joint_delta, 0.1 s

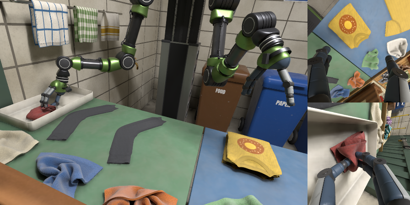R joints 37 8 88 10 -84 -37, 575 -487 851, 83 0 -56, 56 0 83, 4, tips 0 -22 144, 12 -1 146, -12 -2 146. L joints 23 12 131 -16 -95 -168, 484 434 1082, 12 12 -98, 71 69 17, 126, tips 0 75 145, 12 -74 147, -12 -74 147. Torso joints 656. Base. Camera 1111 264 1273, -86 -29 -43, -36 93 8

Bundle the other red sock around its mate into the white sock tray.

R500500500500500500509t500501500i500516501m500517501 B500500500
